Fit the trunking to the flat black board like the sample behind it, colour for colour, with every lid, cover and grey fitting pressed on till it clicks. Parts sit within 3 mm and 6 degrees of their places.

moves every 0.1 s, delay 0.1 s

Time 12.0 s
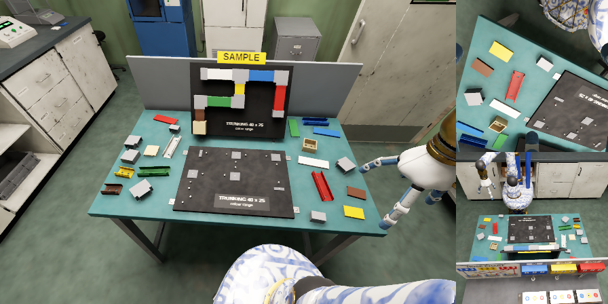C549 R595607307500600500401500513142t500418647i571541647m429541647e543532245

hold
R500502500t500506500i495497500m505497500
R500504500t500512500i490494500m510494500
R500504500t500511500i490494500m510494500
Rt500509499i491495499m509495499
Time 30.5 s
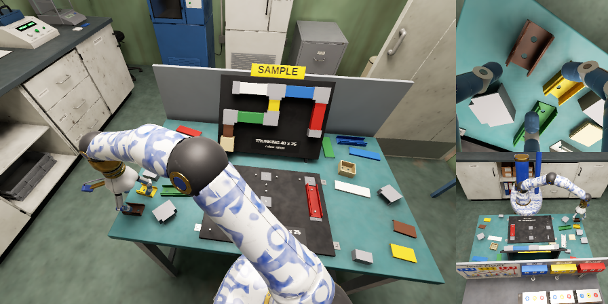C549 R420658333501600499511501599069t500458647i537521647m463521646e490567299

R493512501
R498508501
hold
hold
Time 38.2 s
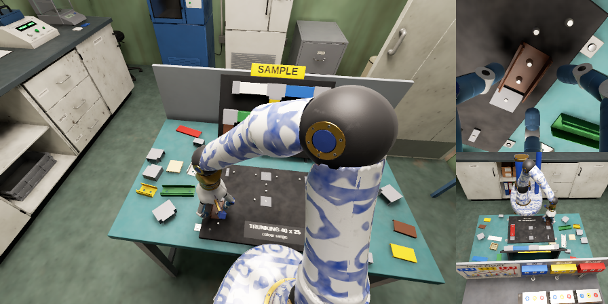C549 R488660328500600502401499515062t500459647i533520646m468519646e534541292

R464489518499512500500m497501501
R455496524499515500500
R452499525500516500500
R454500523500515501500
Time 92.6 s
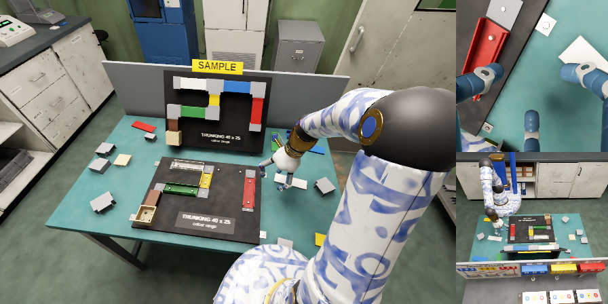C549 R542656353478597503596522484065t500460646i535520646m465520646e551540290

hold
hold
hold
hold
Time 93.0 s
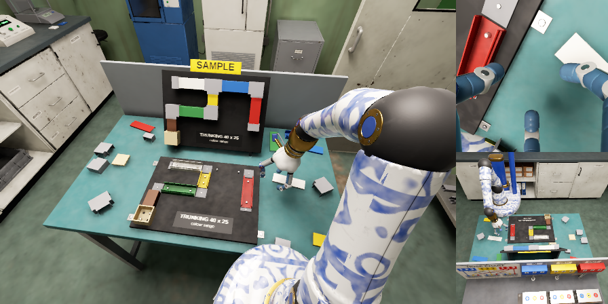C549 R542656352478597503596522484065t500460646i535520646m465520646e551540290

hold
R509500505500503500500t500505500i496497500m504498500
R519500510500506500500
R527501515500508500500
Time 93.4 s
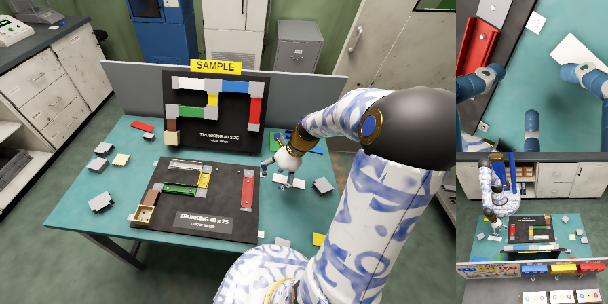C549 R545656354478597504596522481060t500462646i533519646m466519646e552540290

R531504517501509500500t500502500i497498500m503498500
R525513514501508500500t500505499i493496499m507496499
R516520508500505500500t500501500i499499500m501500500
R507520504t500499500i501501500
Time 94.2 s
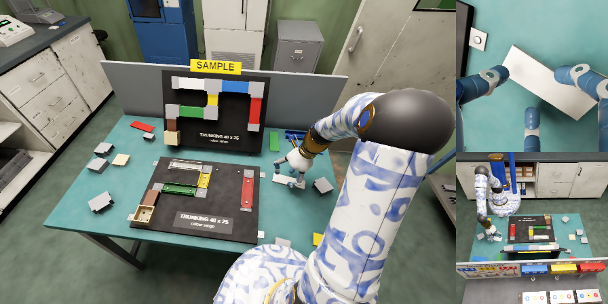C549 R557665361478597507592523469053t500465646i530517646m470518646e558547300

R500500500
hold
hold
hold
R501500499
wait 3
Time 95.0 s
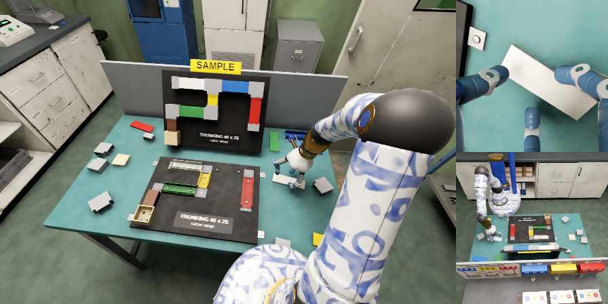C549 R557665361478597507592523469053t500465646i530517646m470518646e558546300

R500504500500501500500
R500508499
R500509499
R500507500
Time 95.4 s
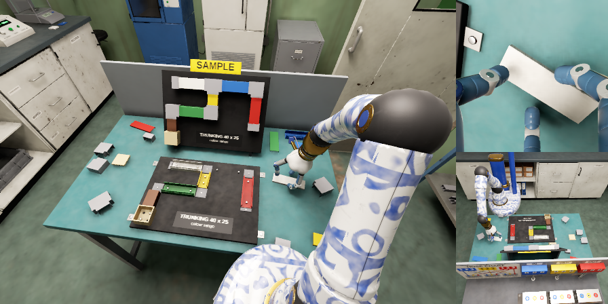C549 R557667360479597507592523468053t500465646i530517646m470518646e559547301

R500504500
hold
hold
R500501500t500502500i498499500m501499500
Rt500507500i494496500m506496500
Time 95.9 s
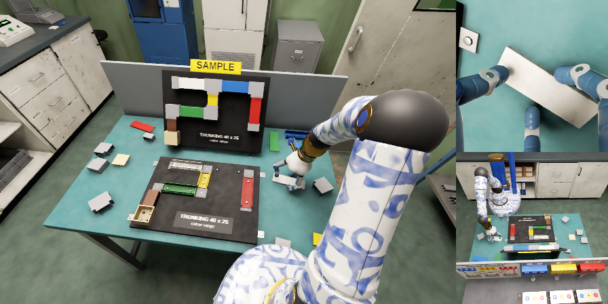C549 R557669360479597507592523468053t500465646i530517646m470518646e559548302

R500501500t500511500i490494500m509494500
Rt500511500i490494500m509494500
Rt500511500i490494500m510494500
Rt500501500i497499499m503499499
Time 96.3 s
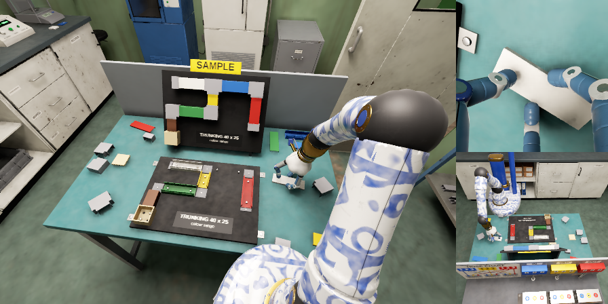C549 R557670360479597507592523468036t500475646i523513647m476513647e559548302

Rt500501499i493498497m507498497
Rt500503497i489496494m511496494
hold
hold
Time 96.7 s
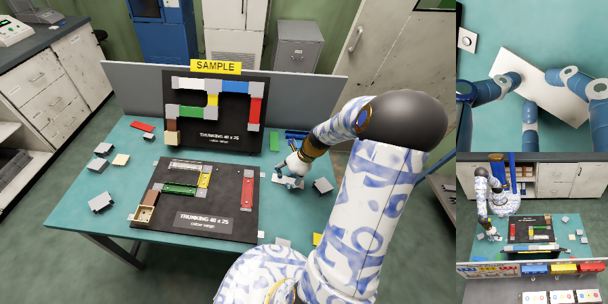C549 R557670360479597507592522468031t500480645i523510647m476510646e559548302

hold
hold
hold
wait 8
R500490500
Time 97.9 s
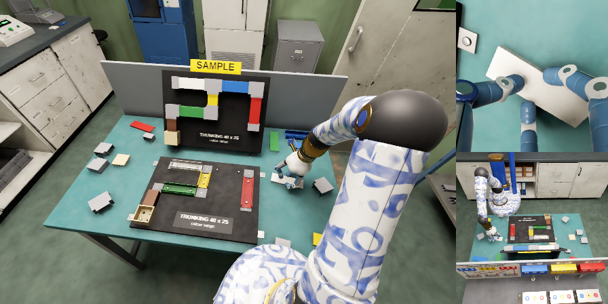C549 R557670360479597507592523468029t500482643i523508646m476509646e559548302

R498480500500499500500
R491472500500493500500
R483469502500485500500
R475476504500476500500
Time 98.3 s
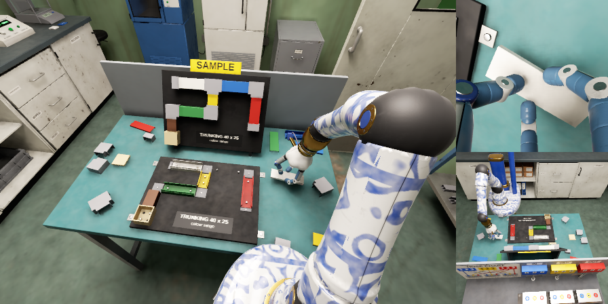C549 R555660361478597506594523476029t500482643i523508646m476509646e557545298

R470486505500470500500
R468493506499468500500
R467496506499468500500
R467498506500468500500
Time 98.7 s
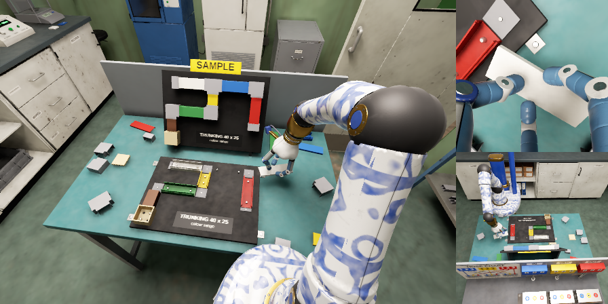C549 R542654363478598496596522519029t500482643i523508646m476509646e553545298

R468499506500468500500
R467500505500468500500
R467500505500468500500
R467500505500468500500e492512516
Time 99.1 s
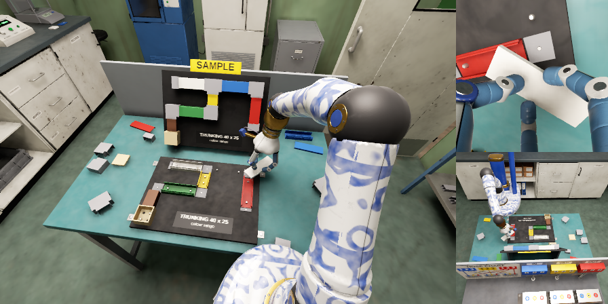C549 R527654364483598486575522562029t500482643i523508646m476509646e550548305

R467500506500468500500
R467500505500469500500
R467500505500469500500
R466500505500468500500
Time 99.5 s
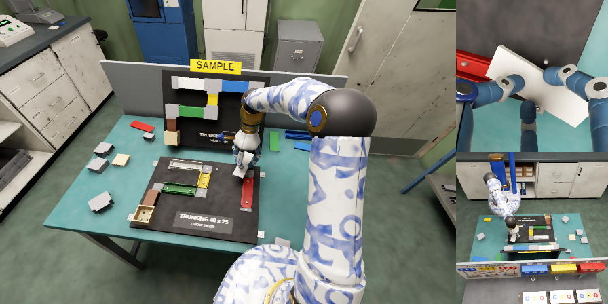C549 R513654367492598480537522590029t500482643i523508646m476509646e545554311

R467500505500468500500
R467500504500468500500
R466500504500468500500
R466499504500468500500
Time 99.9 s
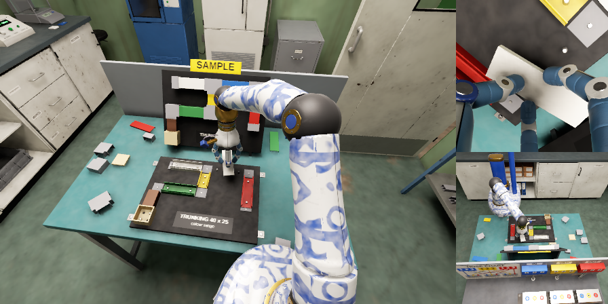C549 R499654369502598478490522597029t500482643i523508646m476509646e537560317

R467499504500469500500
R467500504500468500500
R467500504500468500500
R467500504500468500500
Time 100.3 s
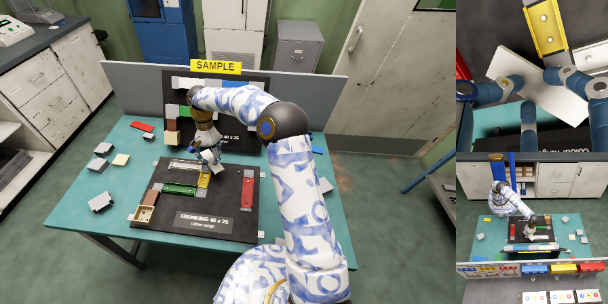C549 R484654371512598481445522581029t500482643i523508646m476509646e527567322

R466500504500468500500
R467500504501469500500
R467501503501469500500
R469505503500470500500
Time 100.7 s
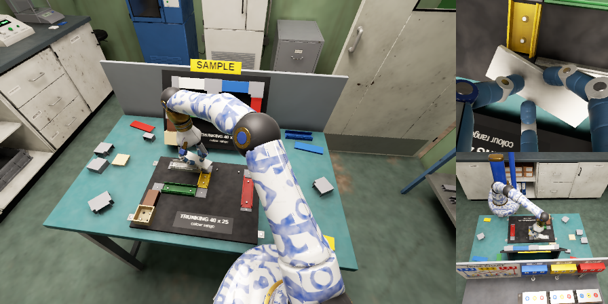C549 R470654373519598489414522546029t500482643i523508646m476509646e516574323

R473509503500473500500
R483513502501483500500
R494514501501494500500
R500509500
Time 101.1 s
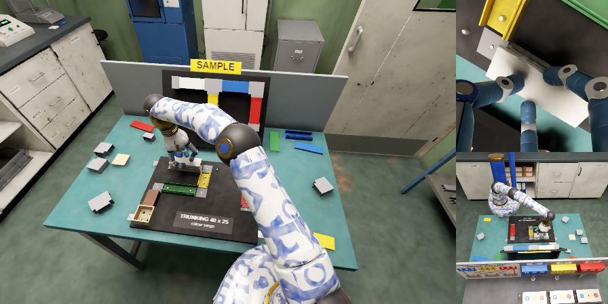C549 R460659374521598496404522516029t500483643i523508646m476509646e507581323

hold
hold
hold
hold
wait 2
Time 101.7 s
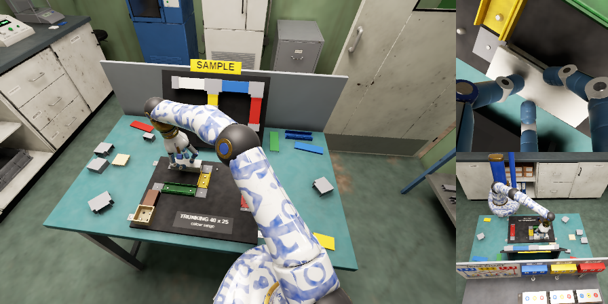C549 R460660374521598496404522516029t500482643i523508646m476509646e507582323

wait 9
R500502501500499501500e505501502
R501505502501499502500
hold
R500501500
